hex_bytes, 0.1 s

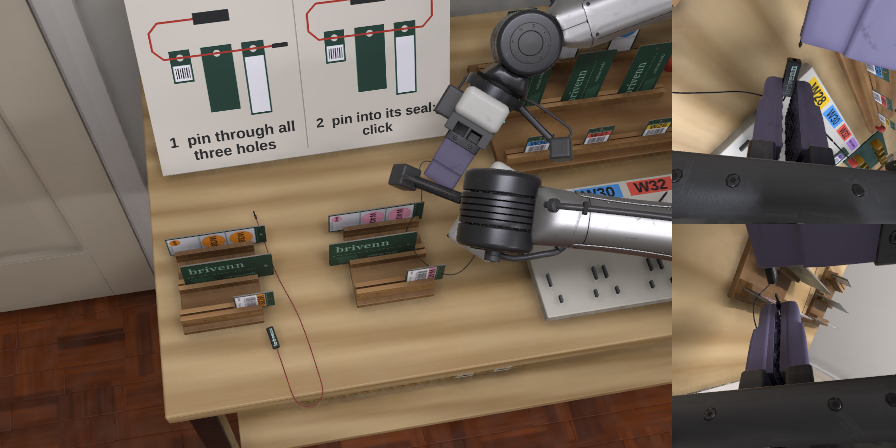R 139 796 483, -49 60 -63, -22 -79 -57, 2. L 188 804 435, 14 88 46, 52 -46 71, 7. Base. Camera 884, 1 89 46, 100 -2 0

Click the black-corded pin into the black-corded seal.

82D80380F800800800FFF800800800800800800FF2800800800
